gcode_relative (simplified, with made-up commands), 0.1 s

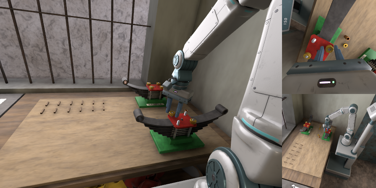R 401 -35 150, 0 0 -100, 82 57 0, 34. Base. Camera -32 256 462, 86 -27 -44, -25 -96 11

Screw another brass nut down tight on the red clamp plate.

G91 G1 X-0.3 Y-0.2 Z-0.2 A0.0 B0.0 C0.0 S21.4
